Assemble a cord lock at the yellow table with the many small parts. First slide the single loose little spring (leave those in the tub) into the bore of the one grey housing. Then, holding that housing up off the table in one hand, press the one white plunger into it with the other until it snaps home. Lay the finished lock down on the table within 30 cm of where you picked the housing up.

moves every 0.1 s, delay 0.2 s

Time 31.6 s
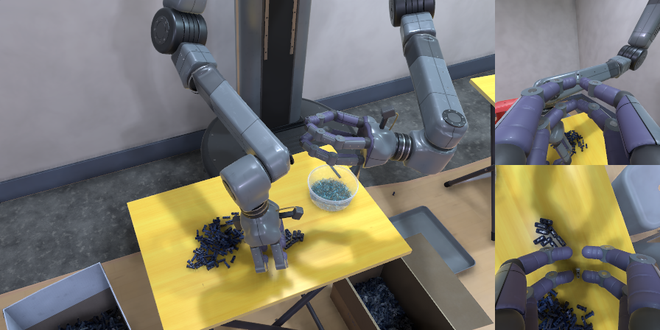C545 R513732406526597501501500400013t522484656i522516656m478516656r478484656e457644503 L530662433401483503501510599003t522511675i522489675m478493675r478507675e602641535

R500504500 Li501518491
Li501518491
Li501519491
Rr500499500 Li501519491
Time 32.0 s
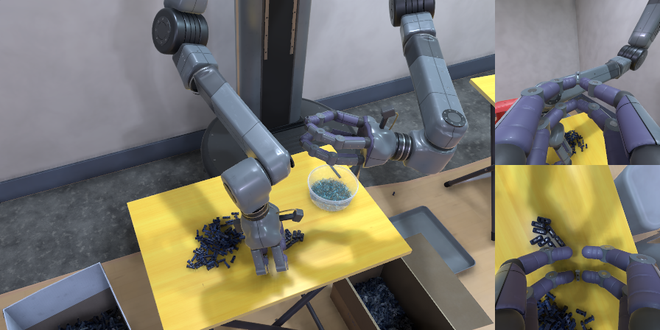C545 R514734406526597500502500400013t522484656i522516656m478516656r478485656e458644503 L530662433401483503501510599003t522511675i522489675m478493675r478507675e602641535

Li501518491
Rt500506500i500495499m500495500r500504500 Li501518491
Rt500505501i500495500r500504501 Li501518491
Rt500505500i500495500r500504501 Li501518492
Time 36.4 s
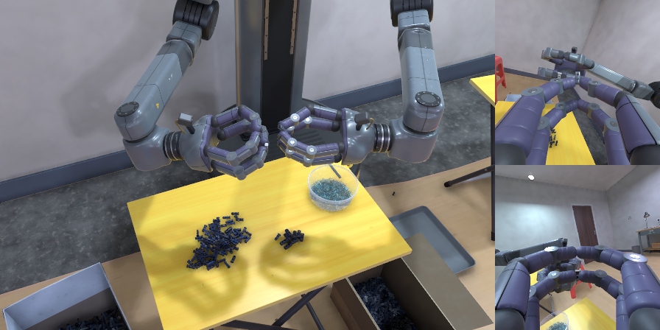C545 R507651420593469481487520403000t522491655i522508655m478510656r478488656e464651537 L517661431400498502503465594003t522511675i522489676m478493675r478507675e602641534

R508490512500499486500 Li502519491
R509503510500499492500 Li502519491
R507509506 Li502519491
R504507503 Li502519491
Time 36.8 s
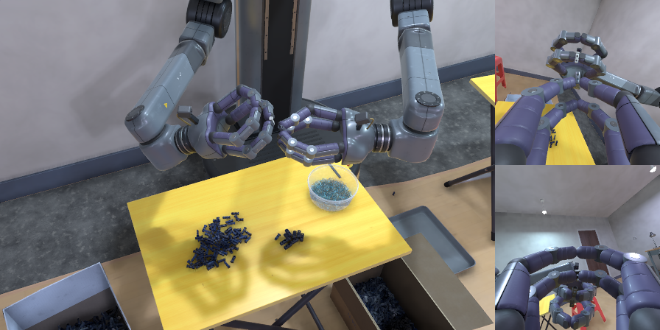C545 R508641424583447482493523403000t522491655i522508655m478510656r478488656e472652540 L517661431400498502503465594003t522511675i522489676m478493675r478507675e602641534

Li502519491
Li502519491
Li502519491
Li502519491
R500500499500501501500 Li502519491
R501501499499502501500e505500502 Li502519491
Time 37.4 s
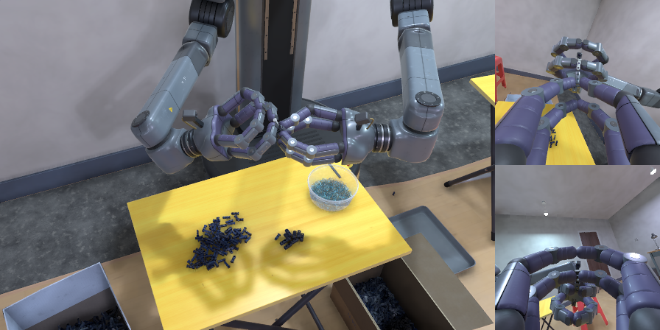C545 R510643426582446482494523403000t522491655i522508655m478510656r478488656e474652541 L517661431400498502503465594003t522511675i522489676m478493675r478507675e602641534

R502502500e506500501 Li502519491
Li502519491
R501501501 Li502519491
R501501501 Li502519491
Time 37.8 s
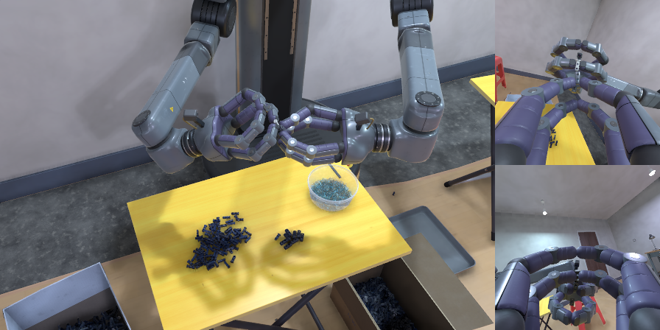C545 R510644425582447481492522403000t522491655i522508655m478510656r478488656e476652541 L517661431400498502503465594003t522511675i522489676m478493675r478507675e602641534

R502501502 Li502519491
R502500502 Li502519491
R501500501502500498500 Li502519491
R499502499505500495500 Li502520491
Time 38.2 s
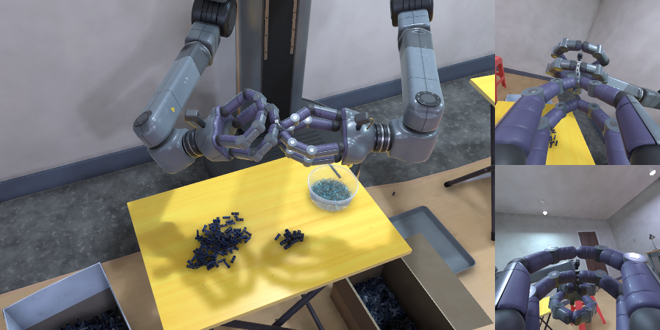C545 R511644426582447481492522403000t522491655i522508655m478510656r478488656e476652541 L517661431400498502503465594003t522511675i522489676m478493675r478507675e602641534

R499503499506499492500 Li502520491
R499504499507499491500 Li502520491
R499504498507499491500 Li502519491
R499504499507499491500 Li502519491
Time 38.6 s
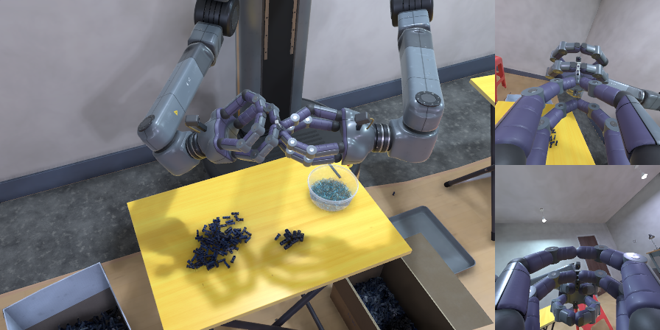C545 R510645425578441478495529405000t522491655i522508655m478510656r478488656e478652542 L517661431400498502503465594003t522511675i522489676m478493675r478507675e602641534

Li502520491
R500500500501500498500 Li502520491
Li502520491
R500500500 Li502520491
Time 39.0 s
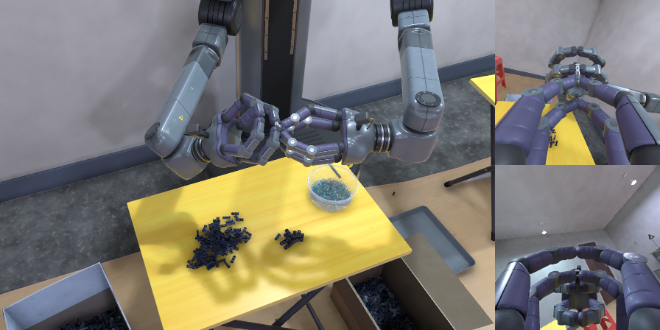C545 R510646425572436474499537407000t522491655i522508655m478510656r478488656e480652543 L517661431400498502503465594003t522511675i522489676m478493675r478507675e602641534

Li502520491
Rt500499500i500501500m500499499r500502499 Li502520491
R500500500t500496500i500504500m500502499r500499499 Li502520491
Rt500494501i500507501m500504500r500497500 Li502520490
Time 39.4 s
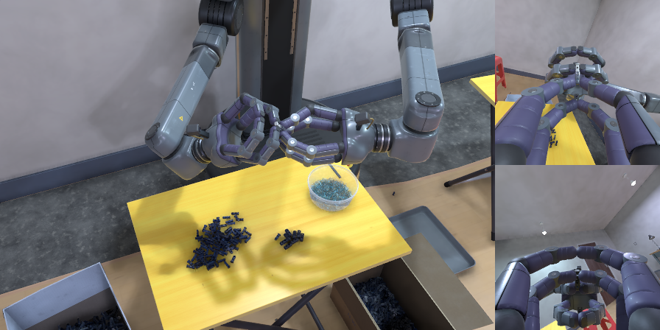C545 R510646425572435474499537407000t522491655i522508655m478510656r478488656e480652542 L517661431400498502503465594003t522511675i522489676m478493675r478507675e602641534

Rm500505500r500496500 Li502520490
Li502520490
Rt500499500r500499500 Li502519491
Li502519491
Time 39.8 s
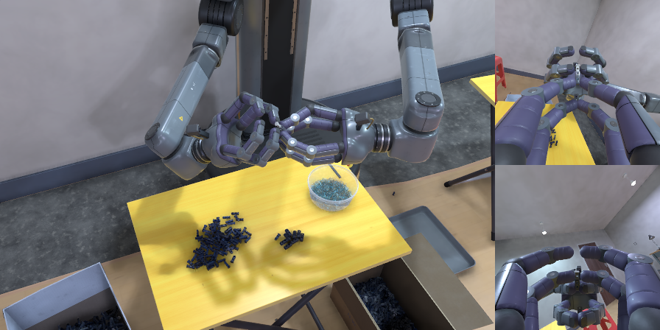C545 R510646425572435474499537407010t522485656i522514656m478514656r478485656e480652542 L517661431400498502503465594003t522511675i522489676m478493675r478507675e602641534

Li502519491
R499497499 Li502519491
R497495498 Li502519491
R496493498 Li502519491
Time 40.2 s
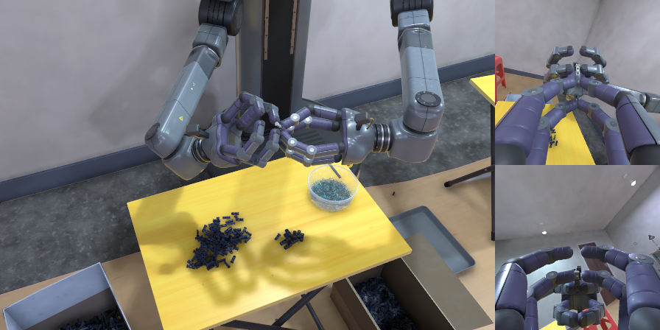C545 R510646425572435474499537407011t522485656i522515656m478516656r478485656e480652542 L517661431400498502503465594003t522511675i522489676m478493675r478507675e602641534

R498493498 Li502519491
R500493497 Li502519491
R502493497 Li502519491
Li502519491
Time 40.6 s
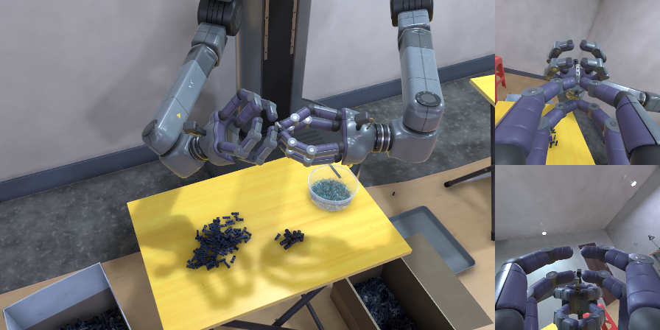C545 R508643424572435474499537407011t522485656i522515656m478516656r478485656e480652542 L517661431400498502503465594003t522511675i522489676m478493675r478507675e602641534

Li502519491
Li502519491
Li502519491
Rt500504500i500496500m500497500r500503500 Li502519491
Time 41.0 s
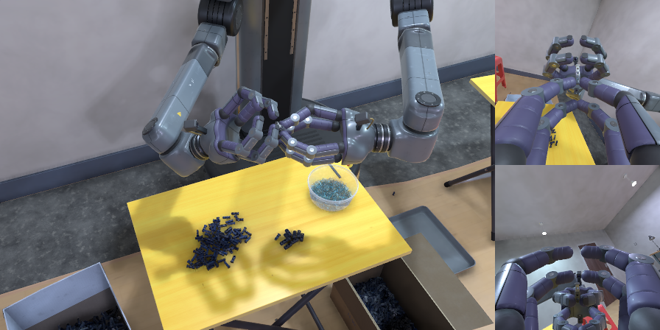C545 R509641423572435474499537407011t522485656i522515656m478516656r478485656e480652542 L517661431400498502503465594003t522511675i522489676m478493675r478507675e602641534

Rt500506500i500495500m500495500r500505500 Li502519491
Ri500495500 Li502519491
R500499500t500504500i500495500m500495500r500505500 Li502519491
Rt500504500i500495500m500495500r500505500 Li502519491
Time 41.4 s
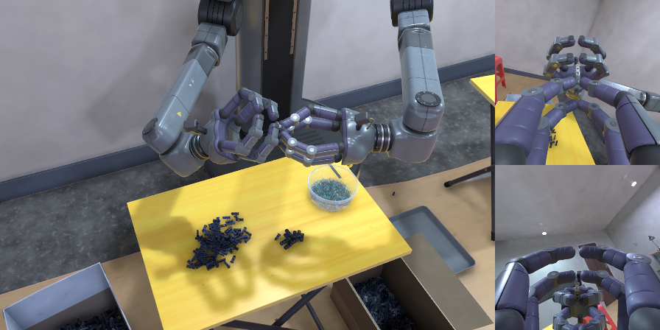C545 R509641423572435474499537407003t522489656i522511656m478512656r478488656e480652542 L517661431400498502503465594003t522511675i522489676m478493675r478507675e602641534

R501501501m500495500r500505500 Li502519491
R502503501t500503497i500494496m500495497r500505497 Li502519491
R502503501t500502498i500495497m500497498r500503498 Li502519491
R502503502m500497498r500503498 Li502519491
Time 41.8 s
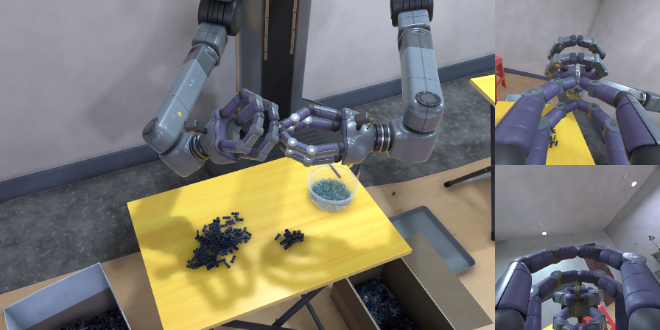C545 R509641423572435474499537407000t522492657i522508657m478509656r478492656e480652542 L517661431400498502503465594003t522511675i522489676m478493675r478507675e602641534

R503503502 Li502519491
R503504502i500496498 Li502519491
R502504502 Lt500485493i502523488m500520489r500480489
R502504502 L499499500t500483492i502527486m500524487r500476487
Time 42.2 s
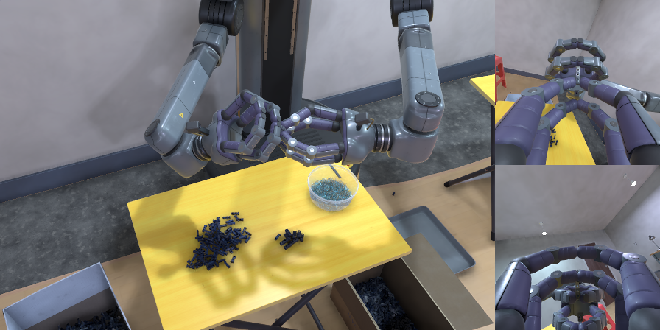C545 R510643424572435474499537407000t522492656i522508656m478508656r478492656e481652542 L518661431400498502503465594003t522511675i522489676m478493675r478507675e602641535

R503504502t500501499i500497498 Lt500480490i502531483m500527484r500473484
R503505502r500503498 Lt500477488i502534480m500531481r500469481
Lt500475486i502538476m500534478r500466478
Lt500474486i502539475m500535477r500465477
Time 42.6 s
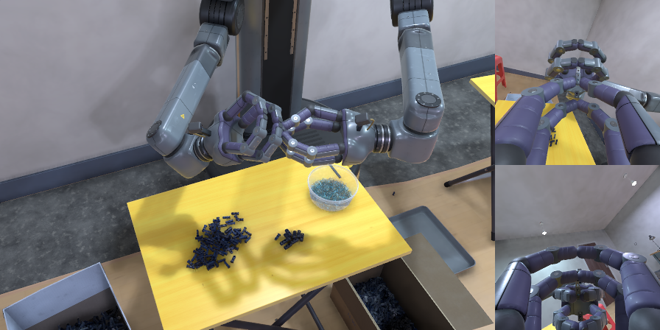C545 R511644424572435474499537407000t522492656i522508656m478508656r478492656e481652543 L518662431400498502503465593002t522511675i522489675m478494674r478507674e602641535

Li502539475
Li502539475
Rt500501499 Li501539475
R501504500 Lt501475486i501539475
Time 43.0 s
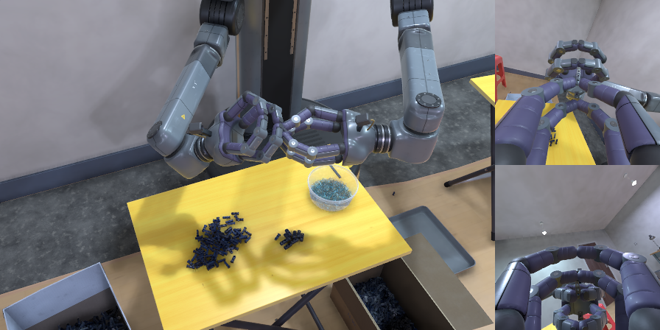C545 R511644425572435474500537407000t522492656i522507656m478508656r478492656e481652543 L518662431400498502503464593002t521510675i522489675m478494674r478506674e602641535

R501505500i500498498
R502505501
R502506501
Ri500498499
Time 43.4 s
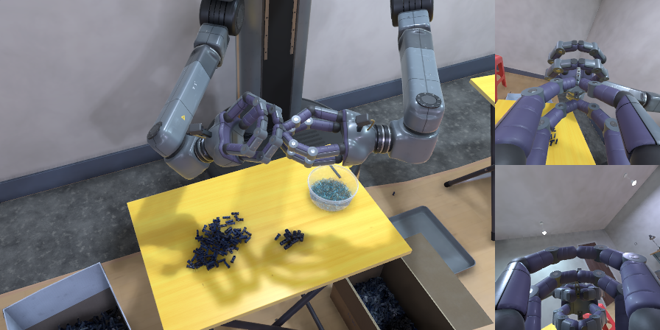C545 R511645424572435474500537407000t522491656i522507656m478508656r478491657e481652542 L518662431400498502502464593002t521510675i522489675m478494674r478506674e602641535

Rr500505497
R500502500500500500500
hold
hold
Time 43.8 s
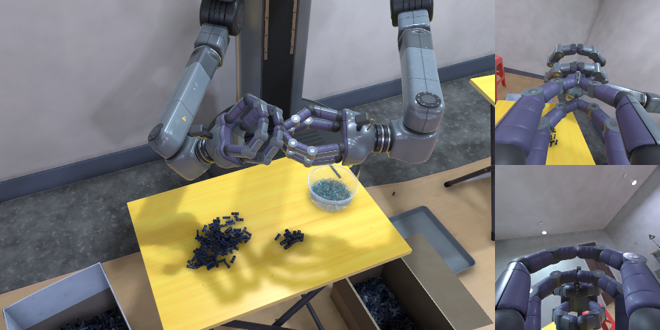C545 R511646424572435474500537407000t522492656i522508656m478508656r478491657e481652542 L518662431400498502503465593002t521510675i522489675m478494674r478506674e602641535

R499498500
R497494499t500499499i500501499m500500499r500502498
R495492498t500494500i500506500m500505500r500497499
R495492498t500491500i500510500m500508500r500493499
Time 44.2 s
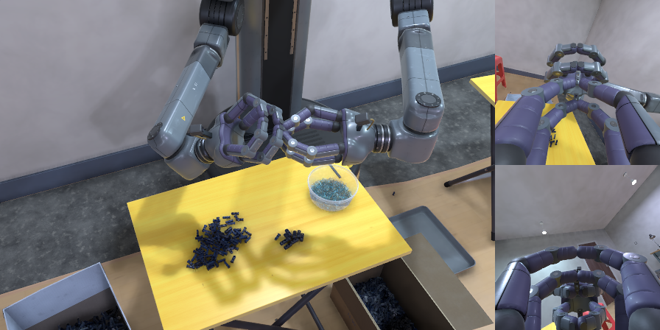C545 R511645424572435474500537407000t522491656i522508656m478508656r478491657e481652542 L518662431400498502503465593002t521510675i522489675m478494674r478506674e602641535

Rt500492501i500509501m500508501r500492500 Lt501477488i500537478m500532480r500468480
Lt501483492i500529484m500525486r500475486
Rt500499500i500502500m500502500 Lt501489495i500521490m500517492r500483492
Lt500489496i500519491m500515493r500485493
